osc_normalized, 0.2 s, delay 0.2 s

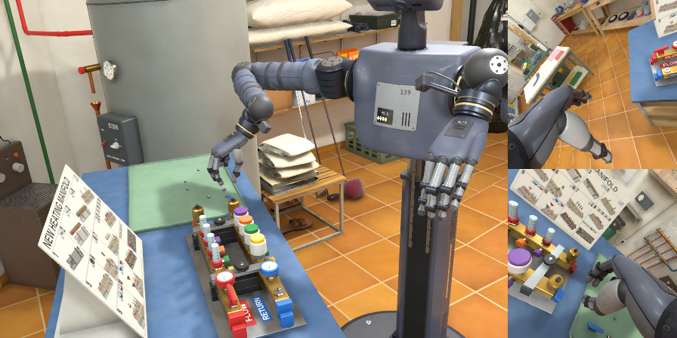R 418 -351 148, 7 -4 -100, 86 -50 7, 22, tips 15 29 125, 24 66 126, 6 66 125, -10 40 66, -21 39 59. L 500 300 307, 0 0 -100, -100 0 0, 96, tips 15 12 123, 21 -106 124, 4 -106 125, -13 -107 122, -28 -104 102. Base. Camera 1231 609 682, -64 -67 -38, -70 71 -8

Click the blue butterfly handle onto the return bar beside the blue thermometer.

[-0.151, -0.164, -0.101, 0.001, -0.005, -0.011, 0.54, 0.000, 0.000, 0.000, 0.000, 0.000, 0.000, 0.000, 0.000, 0.000, 0.000, 0.000, 0.000, 0.000, 0.000, 0.000, 0.000, 0.000, 0.000, 0.000, 0.000, 0.000, -1.00, 0.000, 0.000, 0.000, 0.000, 0.000, 0.000, 0.000, 0.000, 0.000, 0.000, 0.000, 0.000, 0.000, 0.000, 0.000, 0.000, 0.000, 0.000]
